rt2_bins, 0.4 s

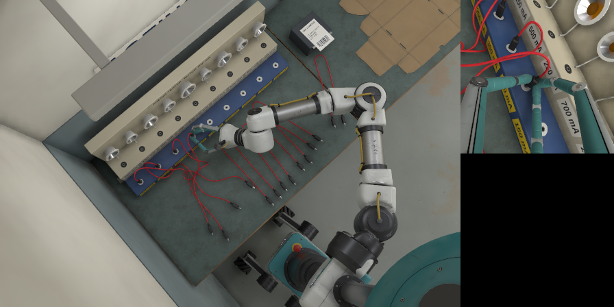R 710 -101 76, 75 38 -54, 55 -81 20, 4, tips 0 -16 197, 0 3 198, -6 2 200. Base. Camera 381 68 1525, 12 -13 -98, -76 -64 0

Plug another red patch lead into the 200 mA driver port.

0 128 127 121 128 128 128 150 128 136 122 120 123 118 137 123 117 128 128 128
